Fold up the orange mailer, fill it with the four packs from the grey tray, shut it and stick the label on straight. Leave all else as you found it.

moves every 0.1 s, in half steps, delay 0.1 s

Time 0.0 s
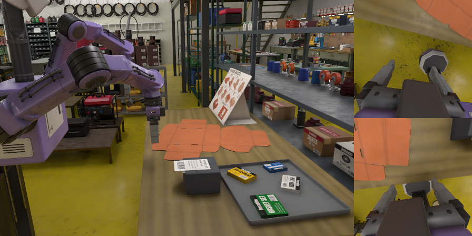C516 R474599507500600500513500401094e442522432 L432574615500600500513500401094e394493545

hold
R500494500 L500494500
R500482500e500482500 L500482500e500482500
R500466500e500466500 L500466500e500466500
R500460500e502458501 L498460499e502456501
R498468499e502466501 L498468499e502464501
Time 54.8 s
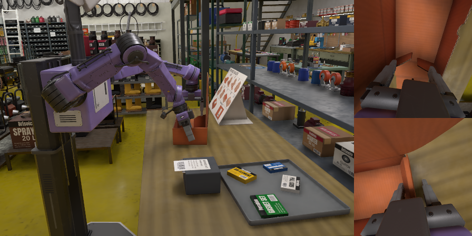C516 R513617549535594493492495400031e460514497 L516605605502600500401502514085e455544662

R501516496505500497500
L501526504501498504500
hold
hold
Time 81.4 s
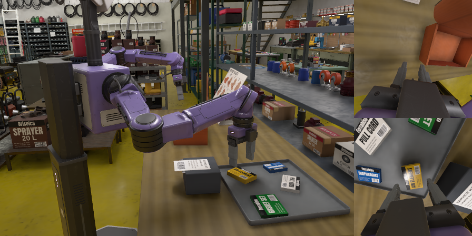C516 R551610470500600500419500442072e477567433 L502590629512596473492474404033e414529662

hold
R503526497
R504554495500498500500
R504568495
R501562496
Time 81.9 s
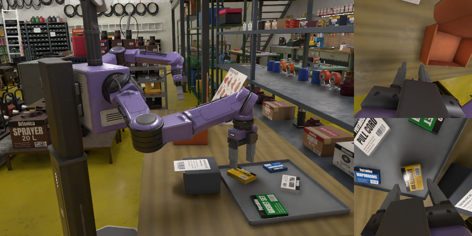C516 R551613470500600500419500442072e477568433 L502590629512596473492474404033e414529662

R501548498
R498536499
hold
R500510500
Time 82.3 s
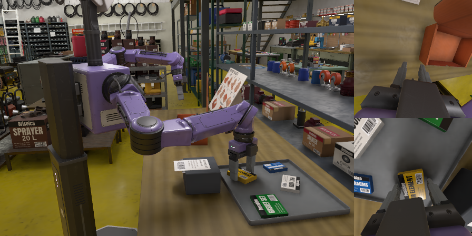C516 R552623469500600500419500441072e476570433 L502590629512596473492474404033e414529662

R500504500
hold
hold
R500504500500500500497
hold
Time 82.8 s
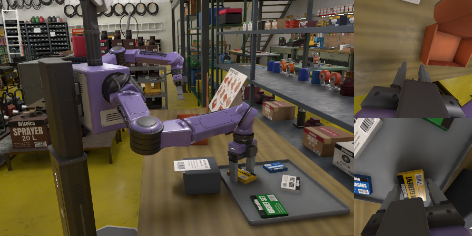C516 R551624469500600500419500441072e476570433 L502590629512596473492474404033e414529662

R500504500500500500497
hold
R500504500500500500497
hold
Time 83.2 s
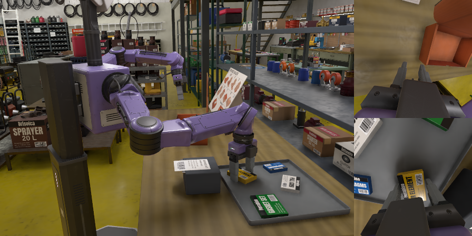C516 R551624469500600500419500441064e476570433 L502590629512596473492474404033e414529662

R500504500500500500497
hold
R500504500500500500497
hold
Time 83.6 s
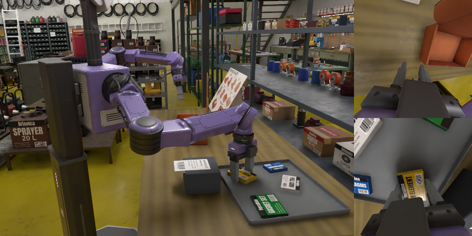C516 R551624469500600500419500441059e476570433 L502590629512596473492474404033e414529662

R500504500500500500497
hold
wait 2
R500494500e499506502
R500476500e500500500
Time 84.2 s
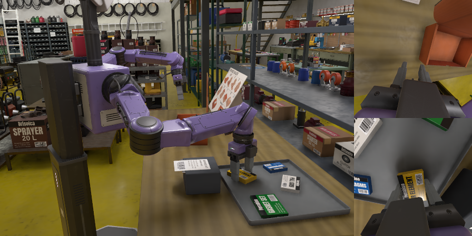C516 R551624469500600500419500441057e476570433 L502590629512596473492474404033e414529662

R495452509500498500500e501494498
R484428527500496500500e503486497
R466416553500490500500e505482497
R448412581500484500500e511478499
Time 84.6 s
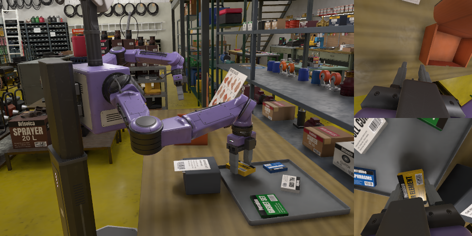C516 R550615471500600500420500440057e476569433 L502590629512596473492474404033e414530662

R432414599500480500500
R424412607499476502500
R418410606499474502500
R415408603499472502500
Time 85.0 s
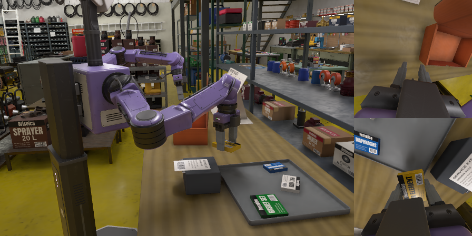C516 R539600488501600500428501431057e478565432 L502590629512596473492474404033e414530662

R411406600499470502500
R409406599501468502500
R407412600501464502500
R406422604501460502500
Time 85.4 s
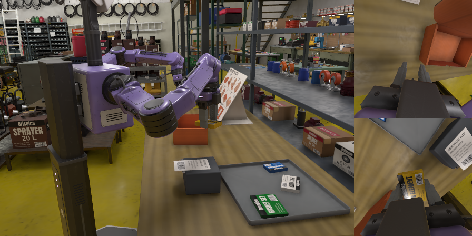C516 R524584505501600500441500419057e485557434 L502590629512596473492474404033e414529662

R410440614499458502500
R415464623500456500500
R426494635500458500500
R439524641501460502500
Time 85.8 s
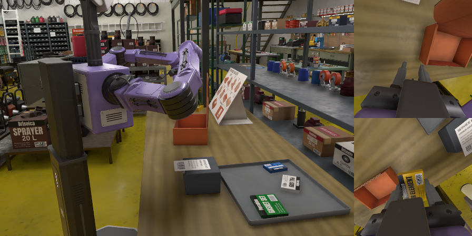C516 R509575524501600500462500407057e498548443 L502590629512596473492474404033e414529662

R455548643501464502500
R465562644501468502500
R474572642502472501500
R480578642504476501500e560506648
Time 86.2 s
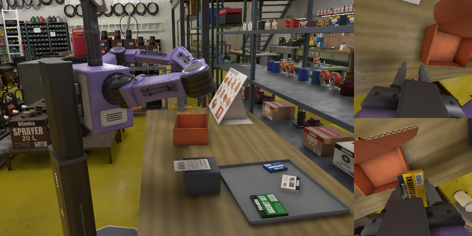C516 R502583548500600499482499402057e514537463 L502590629512596473492474404033e414529662

R486568617504482501500
R489544574
hold
hold
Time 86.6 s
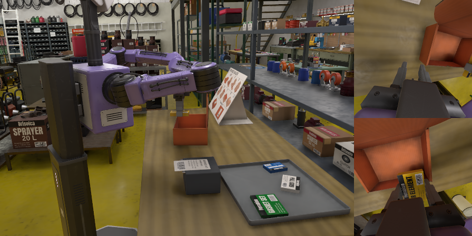C516 R499593566499600499492499400057e522538484 L502590629512596473492474404033e414529662

hold
hold
hold
Re494472500
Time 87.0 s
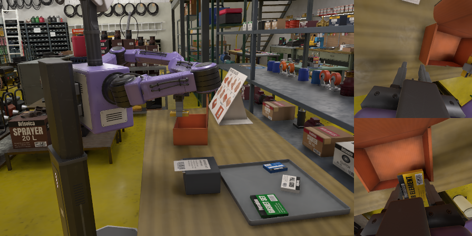C516 R499593566500600500492500400057e522538485 L502590629512596473492474404033e414529662

Re485440500
Re475412499
Re468402503
Re460400507
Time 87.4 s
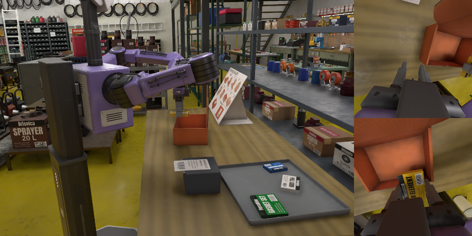C516 R499593566500600500492500400057e520531485 L502590629512596473492474404033e414529662

Re455398512
Re447398518
Re439400524
Re429402530
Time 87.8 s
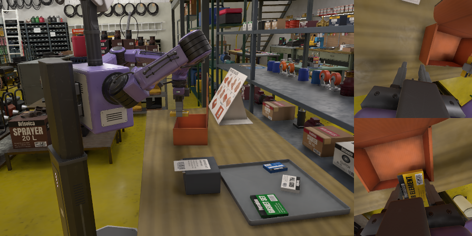C516 R499593566499600500492500400057e513513487 L502590629512596473492474404033e414529662

Re421406536
Re415412542
Re410420547
Re406428552
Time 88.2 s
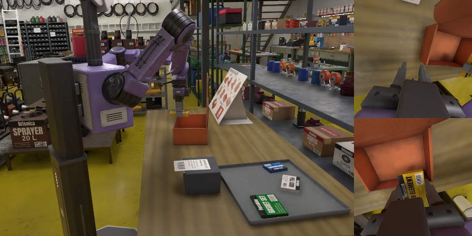C516 R499593566499600500492500400057e500497493 L502590629512596473492474404033e414529662

Re403438556
Re407450557
Re432468541
hold
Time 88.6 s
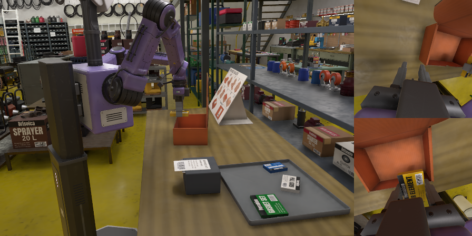C516 R499593566500600500492500400057e484486502 L502590629512596473492474404033e414529662

L500500500
hold
hold
R500498500
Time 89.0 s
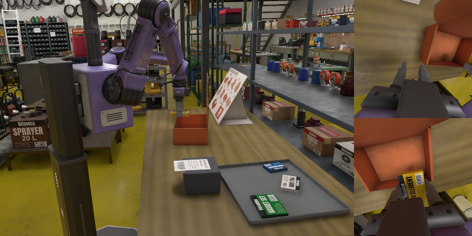C516 R499593566500600500492500400057e480484505 L502590629512596473492474404033e414529662

R502500501
R519514499
R542534497500498500500
R555556497
R555570497
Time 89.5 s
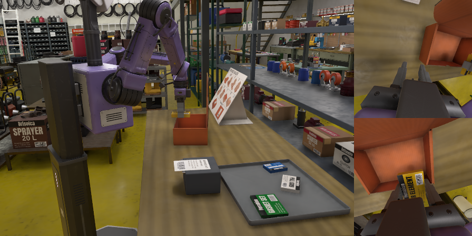C516 R502595566500600500492500400057e482485506 L502589629512596473492474404033e414529662

R538584498
R519596499501500498500
R504598499
R500588500e530538556
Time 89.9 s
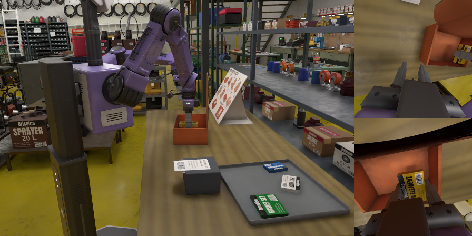C516 R510609566499600500493500400057e490491514 L502590629512596473492474404033e414529662

R500568500
R500548500
R498528499
hold
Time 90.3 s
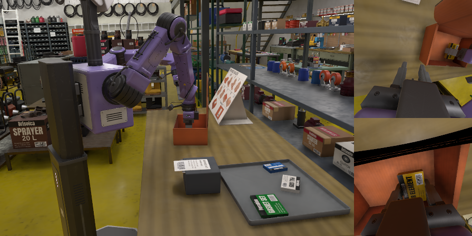C516 R510622566500600500493500400057e494496523 L502590629512596473492474404033e414529662

hold
hold
hold
R500498500500500500512
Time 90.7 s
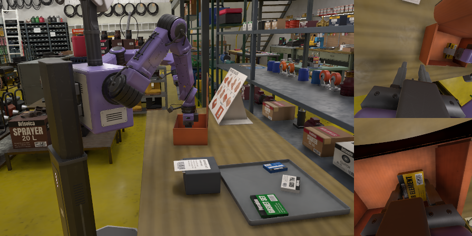C516 R509623566500600500493500400057e494497524 L502590629512596473492474404033e414529662

hold
R500498500
R500484500
R500462500
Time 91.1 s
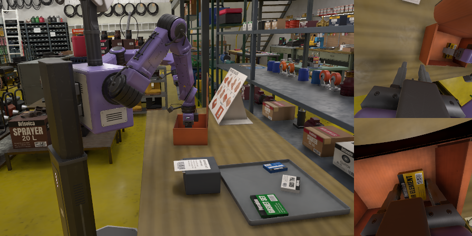C516 R509623566500600500493500400069e494497524 L502590629512596473492474404033e414529662

R500428500
R499400498
R495382488500492500500e465454411
R489378474500484500500e463458396
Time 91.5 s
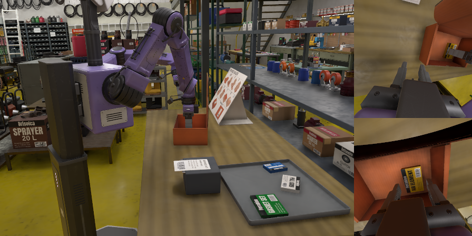C516 R510610566500600500493500400069e491492517 L502590629512596473492474404033e414529662

R483388443500464500500e464468371
R477400412499446502500e473486340
R481422399498438501500e515534307
R491444402498442501500e560592295
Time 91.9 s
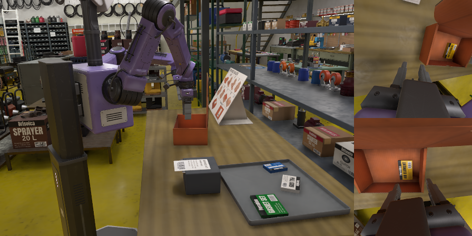C516 R507591556500600501515501401069e484486496 L502590629512596473492474404033e414529662

R503460409498450499500e583646303
R515468411498452499500e577686322
R523472403498452499500e558720346
R528476394498450499500e534744374
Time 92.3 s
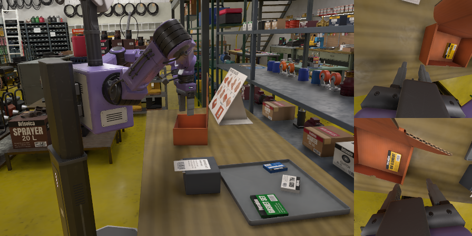C516 R507584540499600501544501410069e495506462 L502590629512596473492474404033e414530662

R536482381498448499500
R547492372499444498500e476746439
R557502366499444498500e444696455
R565512358499448498500e420630461
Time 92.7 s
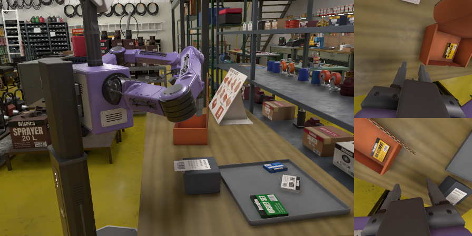C516 R513581520499600502570502429069e498550443 L502590629512596473492474404033e414530662

R566518355496452499500e408576457
R567522353496454499500e408542459
R568528355496456499500e416524466
R570532358496458499500e430520476
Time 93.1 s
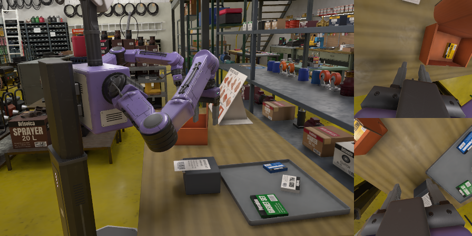C516 R524583496499600502588502452069e484569436 L502589629512596473492474404033e414530662

R569538360496462499500e446524487
R567542361496464499500e460528495
R566546363496466499500e474532503
R566548363496466499500e487534509
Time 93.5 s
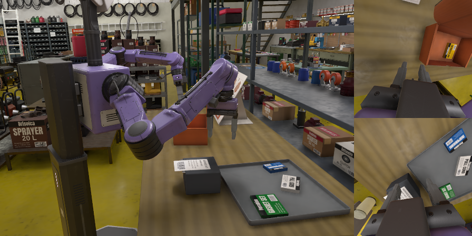C516 R536590473500600501596501473069e474573433 L502590629512596473492474404033e414530662

R567550365498468499500e502538515
R567554365498468499500e515538521
R567556367498470499500e526536526
R564558369498470499500e534528526
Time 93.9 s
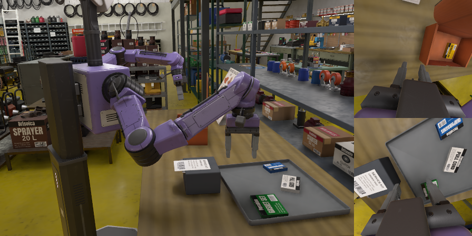C516 R548598450500600501600501492069e473579435 L502590629512596473492474404033e414530662

R562560368498472499500e542518527
R562560370498474499500e548500522
R547546399496480499500e538490513
R528526439
